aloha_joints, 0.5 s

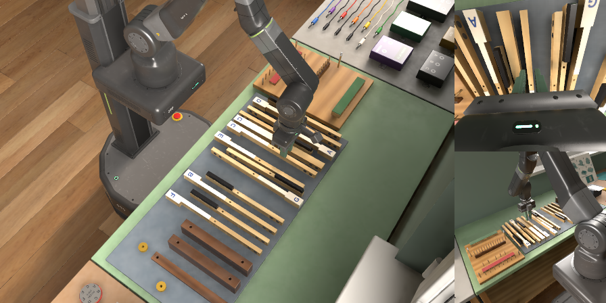R joints -6 48 86 0 46 7, 574 -11 59, 0 0 -100, -2 -100 0, 18. Torso joints 405. Base. Camera 918 -766 1258, -33 45 -83, 81 59 -1
[-0.105, 0.837, 1.507, 0.003, 0.797, 0.123, 0.17, 0.405, 0.000, 0.000, 0.000]

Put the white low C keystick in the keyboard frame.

[-0.108, 0.853, 1.510, 0.003, 0.778, 0.125, 0.17, 0.405, 0.000, 0.000, 0.000]
